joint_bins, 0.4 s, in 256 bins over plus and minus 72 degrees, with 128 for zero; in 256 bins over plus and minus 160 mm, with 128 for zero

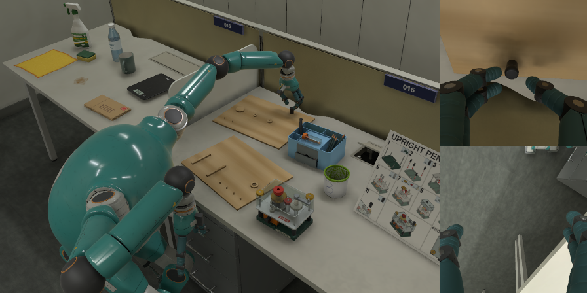R joints 136 101 -67 132 125 -103 -23, 343 -265 225, 0 0 -100, 0 100 0, 126, tips 0 -75 146, 12 74 147, -12 74 147. L joints 95 107 -86 53 -70 71 125, 434 761 60, 8 17 -98, -91 41 -1, 30, tips 0 24 145, 12 -23 147, -12 -23 146. Torso joints 317. Base. Camera 731 -1062 1196, -27 76 -59, 96 28 -7

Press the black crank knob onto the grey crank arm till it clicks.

128 128 128 128 128 128 128 255 128 128 128 128 128 128 128 128 128 123 126 126 129 132 121 128 62 128 128 128 128 128 128 128 128 128 128 128 128 128
